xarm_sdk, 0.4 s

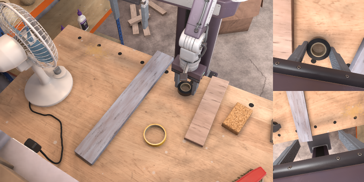R 397 -92 246, 0 0 -100, 0 -100 0, 110. L 442 162 34, 0 0 -100, -8 -100 0, 61. Camera 960 320 840, -43 -34 -84, -50 86 -9
right.set_servo_cartesian([396.7, -91.9, 246.4, 180.0, 0.1, 0.0])
right.set_gripper_position(850)
left.set_servo_cartesian([442.0, 162.4, 33.5, -179.9, -0.1, -4.4])
left.set_gripper_position(469)

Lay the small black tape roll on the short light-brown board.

right.set_servo_cartesian([396.4, -92.1, 246.5, 180.0, 0.1, 0.0])
left.set_servo_cartesian([445.6, 175.5, 75.9, -179.9, 0.0, -4.3])
left.set_gripper_position(394)
